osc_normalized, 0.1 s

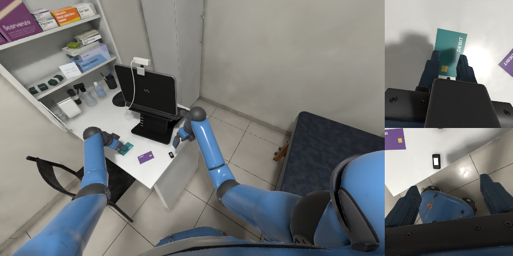R 562 -69 148, 15 27 -95, 44 -88 -18, 94. L 677 279 40, 26 -26 -93, -70 -71 0, 30. Camera 104 -16 824, 61 -14 -78, -22 -98 0

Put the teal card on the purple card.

[0.000, 0.001, 0.000, 0.000, 0.000, 0.000, -1.00, 0.020, -0.020, -0.039, 0.000, 0.000, 0.000, 0.37]
